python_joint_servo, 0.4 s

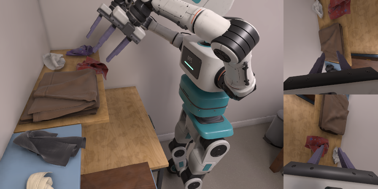R joints 111 40 -70 90 -99 92 -44, 590 -186 1291, 63 13 -76, 77 3 64, 60. L joints 141 28 -104 91 -80 74 -27, 554 85 1320, 67 -11 -73, -74 -3 -67, 50. Torso joints 401. Base. Camera 546 756 1575, -18 -81 -55, -98 20 3
right.servo_j([1.943, 0.694, -1.227, 1.572, -1.725, 1.603, -0.776])
right.gripper.move(0.060)
left.servo_j([2.454, 0.483, -1.810, 1.595, -1.390, 1.297, -0.463])
left.gripper.move(0.050)
torso.move(0.401)
base.move(0.000, 0.000, 0.000)

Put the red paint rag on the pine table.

right.servo_j([1.956, 0.681, -1.244, 1.557, -1.745, 1.646, -0.663])
right.gripper.move(0.057)
left.servo_j([2.407, 0.601, -1.782, 1.767, -1.442, 1.078, -0.447])
left.gripper.move(0.047)
torso.move(0.402)
